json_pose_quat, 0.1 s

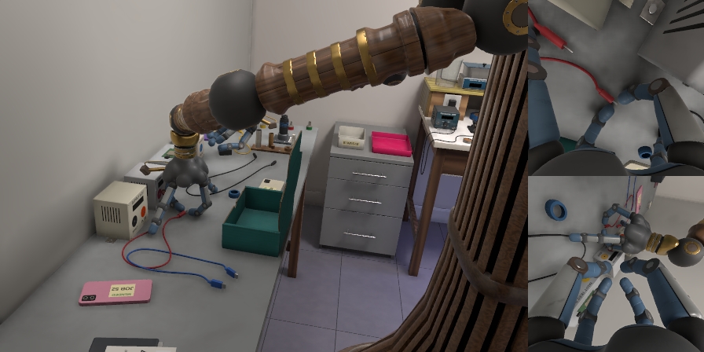R 663 -284 963, 44 77 -45, 64 7 76, 29, tips 0 -24 179, 24 0 179, 0 24 179, -25 0 179. L 705 -105 800, 0 0 -100, 95 -32 0, 17, tips 0 18 162, 146 0 157, 0 -18 162, -144 0 160. Base. Camera 330 1024 1465, 13 -90 -42, -99 -16 5
{"right": {"position": [0.663, -0.284, 0.963], "rotation": [0.007, -0.434, -0.733, -0.524], "gripper": 0.029, "thumb": [0.000, -0.024, 0.179], "index": [0.024, 0.000, 0.179], "middle": [0.000, 0.024, 0.179], "ring": [-0.025, 0.000, 0.179]}, "left": {"position": [0.705, -0.105, 0.800], "rotation": [0.002, 0.812, 0.583, -0.001], "gripper": 0.017, "thumb": [0.000, 0.018, 0.162], "index": [0.146, 0.000, 0.157], "middle": [0.000, -0.018, 0.162], "ring": [-0.144, 0.000, 0.160]}, "base": [0.000, 0.000, 0.000]}

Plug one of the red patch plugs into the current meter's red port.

{"right": {"position": [0.664, -0.284, 0.963], "middle": [-0.001, 0.024, 0.179], "ring": [-0.024, 0.000, 0.179]}, "left": {"position": [0.705, -0.104, 0.799], "rotation": [0.001, 0.812, 0.584, -0.001], "thumb": [0.000, 0.019, 0.163], "middle": [0.000, -0.018, 0.163], "ring": [-0.149, 0.000, 0.155]}}
